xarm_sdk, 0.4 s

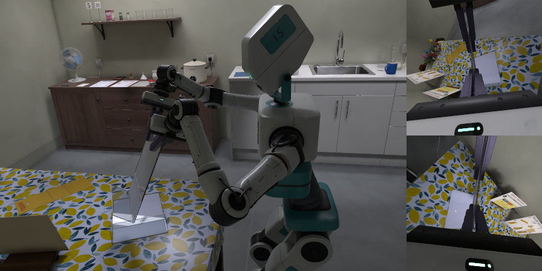R 551 135 368, 21 47 -86, 80 42 43, 6. L 502 223 373, 59 -43 -68, -80 -42 -43, 5. Base. Camera 129 1184 825, 18 -91 -38, -98 -18 -6
right.set_servo_cartesian([551.0, 134.7, 368.3, 153.4, -16.5, 125.8])
right.set_gripper_position(41)
left.set_servo_cartesian([502.0, 222.8, 372.8, -147.7, -36.5, -82.9])
left.set_gripper_position(30)
base.move(0.0, 0.0, 0.0)

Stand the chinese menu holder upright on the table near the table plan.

right.set_servo_cartesian([549.0, 131.4, 375.2, 153.1, -16.7, 125.9])
right.set_gripper_position(170)
left.set_servo_cartesian([501.9, 222.2, 373.3, -147.5, -36.2, -82.9])
left.set_gripper_position(0)
base.move(-0.1, 0.0, 0.0)
